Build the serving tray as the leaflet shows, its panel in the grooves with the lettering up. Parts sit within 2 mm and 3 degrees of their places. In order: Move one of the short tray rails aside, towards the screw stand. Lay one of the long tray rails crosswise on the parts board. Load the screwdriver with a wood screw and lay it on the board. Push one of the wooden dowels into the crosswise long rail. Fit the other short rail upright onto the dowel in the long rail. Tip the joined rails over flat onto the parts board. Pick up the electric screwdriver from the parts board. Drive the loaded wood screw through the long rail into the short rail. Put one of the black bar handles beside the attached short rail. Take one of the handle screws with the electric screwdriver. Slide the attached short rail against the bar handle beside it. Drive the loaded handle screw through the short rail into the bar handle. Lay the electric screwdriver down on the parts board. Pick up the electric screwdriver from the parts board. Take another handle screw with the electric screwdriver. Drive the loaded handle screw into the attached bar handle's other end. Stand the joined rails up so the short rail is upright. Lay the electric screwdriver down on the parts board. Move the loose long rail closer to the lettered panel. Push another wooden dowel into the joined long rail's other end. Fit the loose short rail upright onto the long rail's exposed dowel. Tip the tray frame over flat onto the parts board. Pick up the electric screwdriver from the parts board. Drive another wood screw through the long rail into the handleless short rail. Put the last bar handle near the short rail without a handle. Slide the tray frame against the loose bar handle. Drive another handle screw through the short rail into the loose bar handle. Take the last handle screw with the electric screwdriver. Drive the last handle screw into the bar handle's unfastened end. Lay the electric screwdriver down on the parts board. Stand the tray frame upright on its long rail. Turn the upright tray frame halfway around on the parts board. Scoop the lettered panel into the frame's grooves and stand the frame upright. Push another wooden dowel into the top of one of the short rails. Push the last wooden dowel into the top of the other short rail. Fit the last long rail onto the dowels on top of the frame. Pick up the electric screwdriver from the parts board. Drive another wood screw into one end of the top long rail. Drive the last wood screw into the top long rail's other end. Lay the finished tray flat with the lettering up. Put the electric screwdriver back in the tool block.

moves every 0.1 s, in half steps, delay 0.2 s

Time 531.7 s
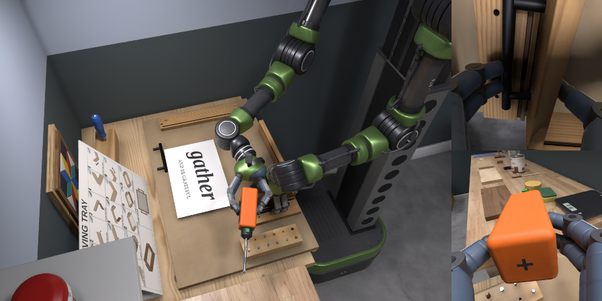C550 R505716385493520402400496506034t500475644i512526645m488525646e546682504 L528761419500600499470501595045t500530644i512468646m488468646e612698438

R474496564501482540500
R474496569503480544500
R474498571501480544500
R474496571502478546500
R474496571503478544500m500479494
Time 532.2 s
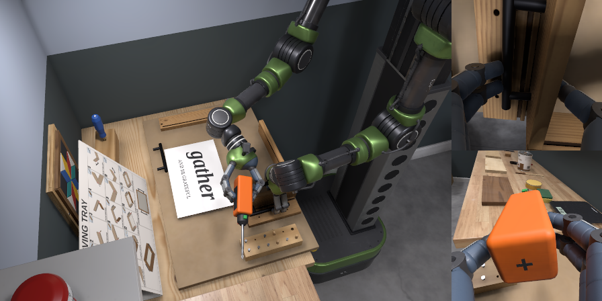C550 R500716397499521402405470494034t500475644i512526645m488525646e545684510 L528761419500600499470501595045t500530644i512468646m488468646e612698438

R476496568503478545500
R477496568503478545500
R479496567503480545500
R479496567505480543500
R481496566505480543500
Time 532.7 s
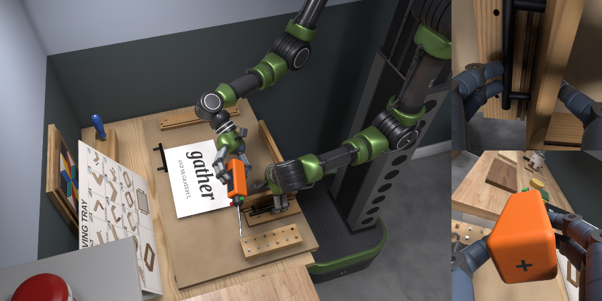C550 R495716411507524403421441480034t500475644i512526645m488525646e545686516 L528761419500600499470501595045t500530644i512468646m488468646e612698438

R482494564505478545500
R484494561505478545500
R485496560505478545500
R487496560505478543500
R489496559505478543500
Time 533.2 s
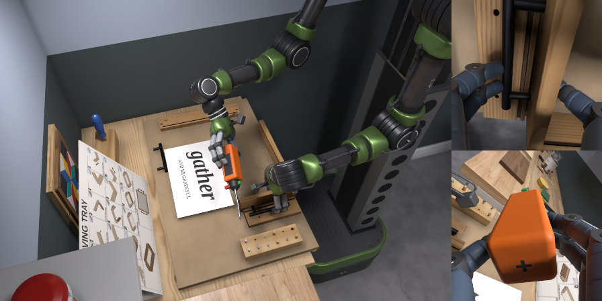C550 R491715424513530406448421467034t500475644i512526645m488524646e546688520 L528761419500600499470501595045t500530644i512468646m488468646e612698438

R491496558505478543500
R493498558505478545500
R494498555505478545500
R498498554505478545500
R500500553505478543500
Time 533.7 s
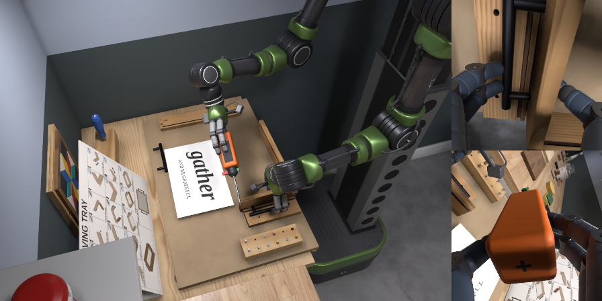C550 R489715436517538409480411459034t500474644i512526645m488524646e549690525 L528761419500600499470501595045t500530644i512468646m488468646e612698438

R504502552505476543500
R505504549505476543500
R507504549503476544500
R509504548503478544500
R510506547503478544500
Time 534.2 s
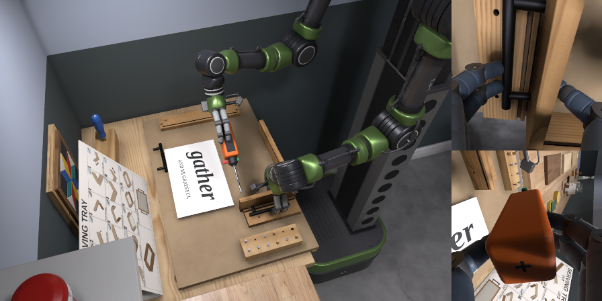C550 R489716447519547414516412455034t500474644i512526645m488524646e555693529 L528761419500600499470501595045t500530644i512468646m488468646e612698438

R512508547503478544500
R514510546503478544500
R516512545503478544500
R518512545501478544500
R520514544501478544500
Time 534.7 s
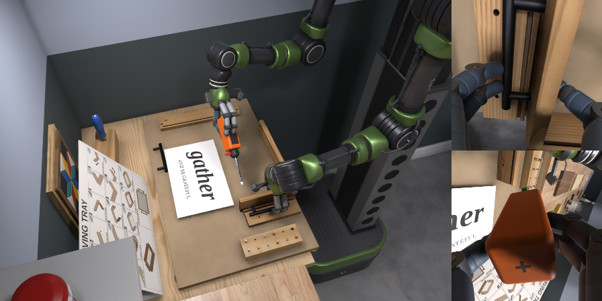C550 R491718457516555418552425459034t500474644i512526645m488524646e565696535 L528761419500600499470501595045t500530644i512468646m488468646e612698438

R522516543501478544500
R523516541501478544500
R525518540501478544500m500480495 Lt500474491
R527520539499478545500
R529522541499480545500
